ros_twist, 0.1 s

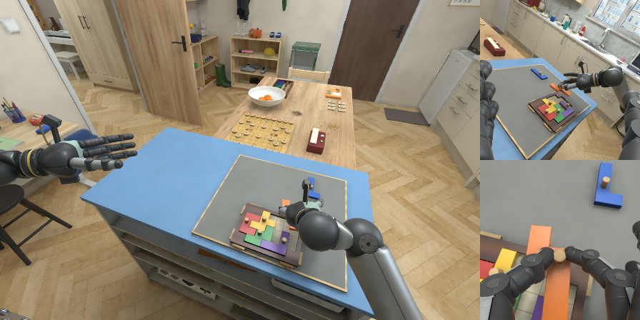R 558 -39 959, 72 12 -68, 20 -98 4, 7, tips 0 -14 144, 23 78 145, 0 11 146, -23 78 145. L 422 383 1195, 52 -85 -7, -79 -51 35, 126, tips 0 76 145, 23 -74 147, 0 -74 147, -23 -74 147. Camera 135 25 1493, 73 20 -65, 26 -96 0

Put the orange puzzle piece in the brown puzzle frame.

right_twist: {linear: {x: -0.096, y: -0.034, z: -0.018}, angular: {x: -0.05, y: -0.02, z: -0.48}}
right_gripper: {position: 0.000}
right_thumb: {thumb_x: 0.000, thumb_y: 0.000, thumb_z: 0.000}
right_index: {index_x: 0.000, index_y: 0.000, index_z: 0.000}
right_middle: {middle_x: 0.000, middle_y: 0.000, middle_z: 0.000}
right_ring: {ring_x: 0.000, ring_y: 0.000, ring_z: 0.000}
left_twist: {linear: {x: 0.000, y: 0.000, z: 0.000}, angular: {x: 0.00, y: 0.00, z: 0.00}}
left_gripper: {position: 0.126}
left_thumb: {thumb_x: 0.000, thumb_y: 0.000, thumb_z: 0.000}
left_index: {index_x: 0.000, index_y: 0.000, index_z: 0.000}
left_middle: {middle_x: 0.000, middle_y: 0.000, middle_z: 0.000}
left_ring: {ring_x: 0.000, ring_y: 0.000, ring_z: 0.000}
